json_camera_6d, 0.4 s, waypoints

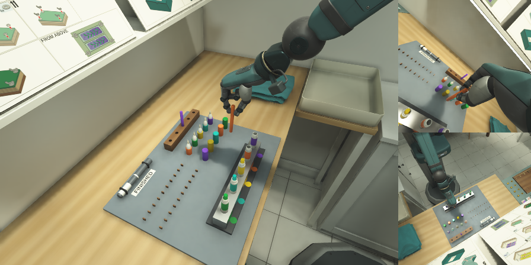R 89 -59 604, 0 71 70, -86 -36 37, 0, tips 15 37 124, 16 57 125, 7 44 63. Camera 1383, -4 -73 -68
{"arm": {"position": [0.089, -0.059, 0.604], "rotation": [-0.518, 0.601, -0.609, -0.856, -0.363, 0.369], "gripper": 0.000, "thumb": [0.015, 0.037, 0.124], "index": [0.016, 0.057, 0.125], "middle": [0.007, 0.044, 0.063]}}

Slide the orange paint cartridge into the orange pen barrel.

{"arm": {"position": [0.135, -0.042, 0.584], "rotation": [-0.516, 0.600, -0.611, -0.856, -0.355, 0.375], "gripper": 0.000, "thumb": [0.016, 0.044, 0.122], "index": [0.017, 0.050, 0.123], "middle": [0.007, 0.044, 0.063]}}
